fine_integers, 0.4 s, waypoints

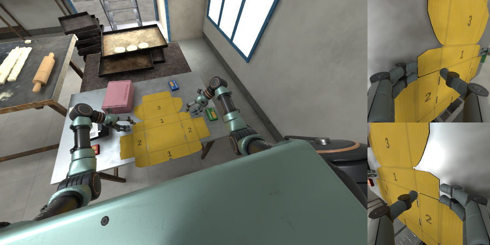R 544 -186 39, 0 62 -79, 0 -79 -62, 40, tips 0 -29 145, 12 28 146, -12 28 146. L 545 189 40, 0 -62 -79, 0 -79 62, 40, tips 0 29 145, 12 -28 147, -12 -28 147. Base. Camera 119 -19 676, 49 -14 -86, -28 -96 0
54378,-18614,3906,-24761,4,-20,3968,0,-2905,14520,1151,2773,14648,-1151,2773,14648,54476,18875,3971,24780,0,8,3979,0,2891,14536,1151,-2798,14650,-1152,-2798,14651,0,0,0

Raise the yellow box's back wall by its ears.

54433,-18422,2706,-24767,-3,-22,3937,0,-2865,14527,1152,2811,14603,-1151,2810,14603,54421,18683,2771,24892,46,-33,4024,0,2879,14548,1152,-2832,14657,-1151,-2832,14658,-14,3,-1
